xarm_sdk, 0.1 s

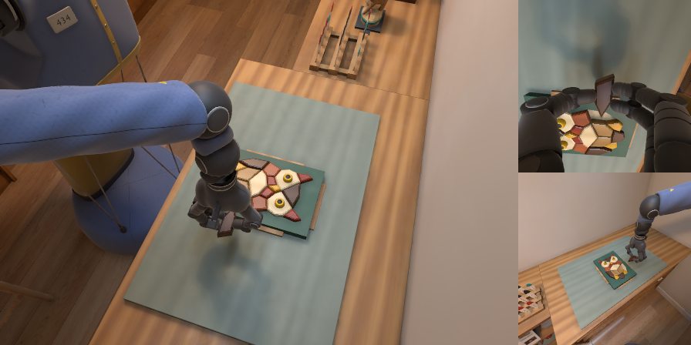R 724 -251 77, 0 0 -100, -97 -22 0, 22, tips 0 -24 159, 15 20 160, -15 20 160. Base. Camera 980 -578 893, -26 49 -83, 88 47 0
arm.set_servo_cartesian([724.2, -251.2, 77.4, 179.8, -0.2, -77.0])
arm.set_gripper_position(122)
arm.move_thumb(0.0, -24.1, 159.1)
arm.move_index(15.2, 20.3, 160.4)
arm.move_middle(-15.2, 20.2, 160.4)
base.move(0.0, 0.0, 0.0)

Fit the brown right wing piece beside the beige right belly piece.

arm.set_servo_cartesian([721.9, -226.9, 76.6, 179.8, 0.4, -54.0])
arm.set_gripper_position(40)
arm.move_thumb(0.0, -18.2, 155.9)
arm.move_index(15.2, 15.2, 158.1)
arm.move_middle(-15.2, 16.1, 158.4)
